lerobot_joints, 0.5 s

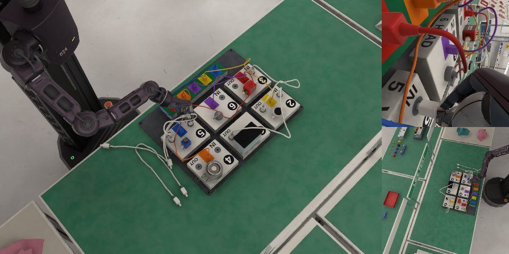R joints 52 14 -79 85 0 -62 12, 584 27 78, 60 -44 -67, 57 82 -2, 0, tips 12 38 101, 13 51 105, 6 38 52, -8 36 47, -18 35 43. Torso joints 736. Base. Camera 990 -573 1486, -25 37 -90, 89 46 -5
{"j1.pos": 51.8, "j2.pos": 14.5, "j3.pos": -79.3, "j4.pos": 84.8, "j5.pos": 0.1, "j6.pos": -61.6, "j7.pos": 11.6, "grip.pos": 0, "thumb_x.pos": 11.6, "thumb_y.pos": 37.9, "thumb_z.pos": 101.4, "index_x.pos": 13.0, "index_y.pos": 51.2, "index_z.pos": 104.7, "middle_x.pos": 5.7, "middle_y.pos": 37.7, "middle_z.pos": 52.4, "ring_x.pos": -8.5, "ring_y.pos": 35.9, "ring_z.pos": 46.9, "little_x.pos": -18.3, "little_y.pos": 35.2, "little_z.pos": 42.7, "t1.pos": 736.3, "forward.pos": 0.0, "left.pos": 0.0, "turn_left.pos": 0.0}

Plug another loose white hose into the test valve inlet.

{"j1.pos": 51.1, "j2.pos": 14.1, "j3.pos": -79.8, "j4.pos": 82.8, "j5.pos": 0.1, "j6.pos": -60.5, "j7.pos": 11.6, "grip.pos": 0, "thumb_x.pos": 17.6, "thumb_y.pos": 66.4, "thumb_z.pos": 82.5, "index_x.pos": 21.1, "index_y.pos": 14.3, "index_z.pos": 81.6, "middle_x.pos": 5.7, "middle_y.pos": 37.7, "middle_z.pos": 52.4, "ring_x.pos": -8.8, "ring_y.pos": 35.3, "ring_z.pos": 46.8, "little_x.pos": -17.9, "little_y.pos": 34.8, "little_z.pos": 42.9, "t1.pos": 735.6, "forward.pos": 0.0, "left.pos": 0.0, "turn_left.pos": 0.0}
